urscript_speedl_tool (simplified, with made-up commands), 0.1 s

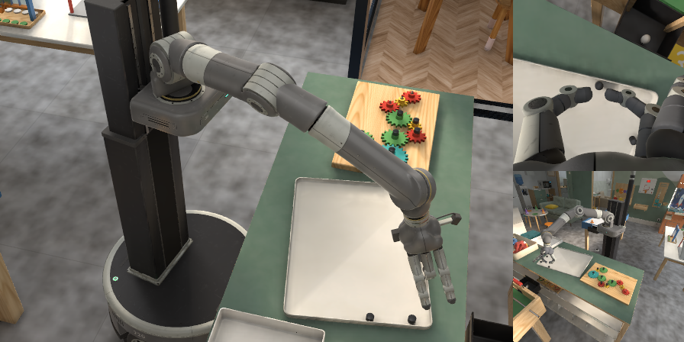R 424 1285 1054, 27 96 -1, 8 -3 -100, 19, tips 0 -22 158, 30 125 157, 0 20 160, -30 125 157. Base. Camera 1350, 0 67 74, 100 0 0

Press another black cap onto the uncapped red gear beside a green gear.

speedl(in_tool([-0.013, 0.010, 0.031, -0.01, 0.04, 0.05]), a=5)
rq_move(223)
set_thumb([0.000, 0.000, 0.000])
set_index([0.000, 0.000, 0.000])
set_middle([0.000, 0.000, 0.000])
set_ring([0.000, 0.000, 0.000])
set_base([0.000, 0.000, 0.00])
